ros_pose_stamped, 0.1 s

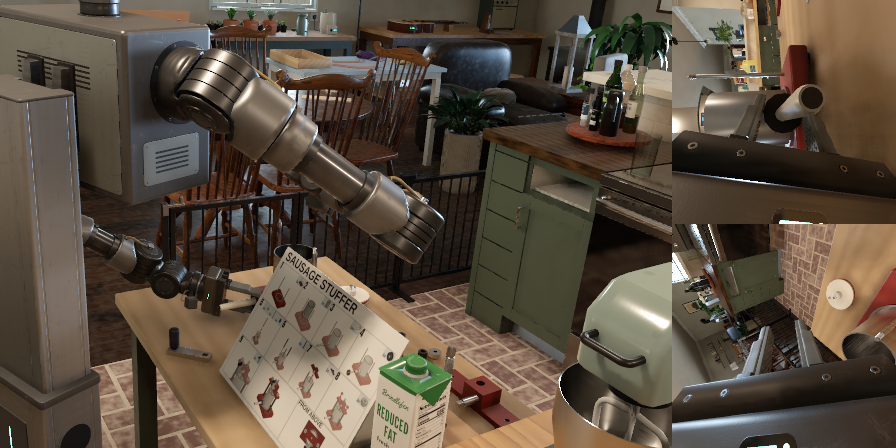R 545 -190 320, 82 0 -58, -58 0 -82, 29. L 429 -25 57, 51 -85 -16, 10 24 -96, 45. Base. Camera -721 -1045 852, 77 53 -36, 59 -80 7
right_pose: {position: {x: 0.5448, y: -0.1896, z: 0.3198}, orientation: {x: -0.628, y: 0.627, z: -0.326, w: 0.325}}
right_gripper: {position: 0.0285}
left_pose: {position: {x: 0.4292, y: -0.0247, z: 0.0571}, orientation: {x: -0.125, y: 0.751, z: -0.603, w: 0.239}}
left_gripper: {position: 0.0446}
base: {forward: 0.0000, left: 0.0000, turn_left: 0.000}

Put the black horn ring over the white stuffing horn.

right_pose: {position: {x: 0.5451, y: -0.1896, z: 0.3196}, orientation: {x: -0.628, y: 0.627, z: -0.326, w: 0.325}}
left_pose: {position: {x: 0.4332, y: -0.0266, z: 0.0570}, orientation: {x: -0.125, y: 0.751, z: -0.603, w: 0.239}}
left_gripper: {position: 0.0348}
base: {forward: 0.0001, left: 0.0000, turn_left: 0.000}
